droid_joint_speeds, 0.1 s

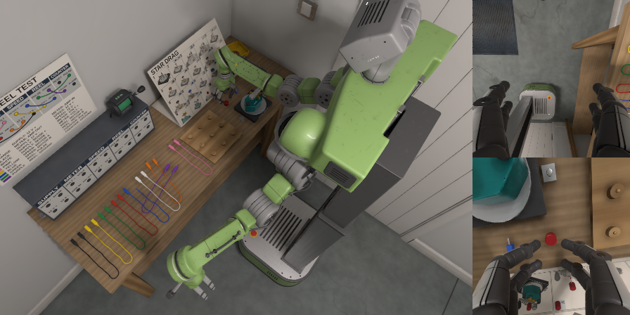R joints -6 22 20 55 140 119 64, 589 -140 45, 0 1 -100, 14 99 1, 31, tips 18 -24 147, 18 23 147, -18 23 146, -18 -24 146. L joints 80 -20 65 72 111 159 -149, 150 567 152, 1 -1 -100, 100 0 1, 126, tips 18 74 147, 18 -74 147, -18 -74 147, -18 74 147. Torso joints 787. Base. Camera -26 639 1309, 26 -39 -88, -79 -62 4

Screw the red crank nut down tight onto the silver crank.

[0.01, 0.09, -0.19, -0.09, 0.16, -0.29, 0.15, 0.75, 0.000, 0.000, 0.000, 0.000, 0.000, 0.000, 0.000, 0.000, 0.000, 0.000, 0.000, 0.000, -0.01, 0.00, 0.00, 0.00, 0.00, 0.00, 0.00, 0.00, 0.000, 0.000, 0.000, 0.000, 0.000, 0.000, 0.000, 0.000, 0.000, 0.000, 0.000, 0.000, 0.000, 0.000, 0.000, 0.00]
